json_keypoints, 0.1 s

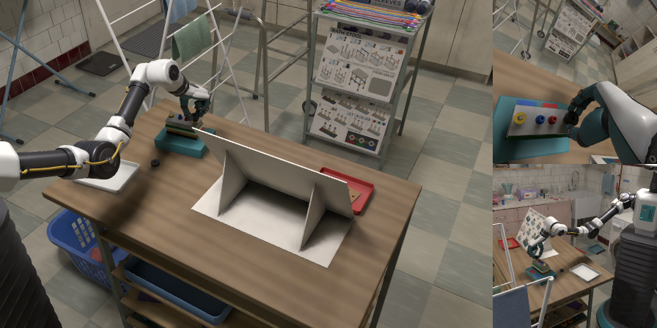R 615 -504 130, 0 1 -100, 75 -66 -1, 20, tips 14 29 124, 24 64 125, 6 65 124, -10 40 59, -21 40 54. Base. Camera -612 -786 993, 76 7 -65, 9 -100 -1
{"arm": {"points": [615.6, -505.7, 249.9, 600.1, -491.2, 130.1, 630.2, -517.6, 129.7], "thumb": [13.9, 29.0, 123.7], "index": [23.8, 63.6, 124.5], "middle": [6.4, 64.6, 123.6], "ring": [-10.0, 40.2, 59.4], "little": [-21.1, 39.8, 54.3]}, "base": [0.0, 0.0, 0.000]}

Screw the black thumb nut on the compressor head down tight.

{"arm": {"points": [616.7, -504.6, 249.8, 611.5, -492.7, 129.9, 621.4, -515.7, 129.8], "thumb": [17.0, 39.8, 120.9], "index": [22.7, 58.5, 123.8], "middle": [6.4, 62.0, 122.8], "ring": [-10.4, 40.4, 58.0], "little": [-20.8, 40.0, 52.9]}, "base": [0.1, 0.0, 0.000]}
